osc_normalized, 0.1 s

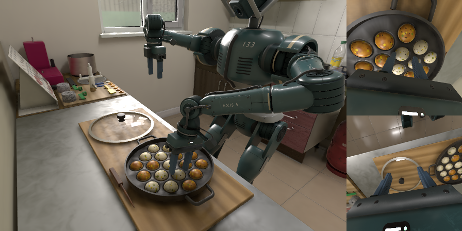R 375 -218 265, 0 0 -100, 0 100 0, 68. L 516 164 65, 21 0 -98, 98 -1 21, 43. Base. Camera 828 568 508, -52 -73 -45, -82 57 2

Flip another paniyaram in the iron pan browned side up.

[0.000, 0.000, 0.000, 0.000, 0.000, 0.000, -0.24, 0.035, 0.000, -0.017, 0.004, -0.002, 0.000, 0.24, 0.000, 0.000, 0.000]
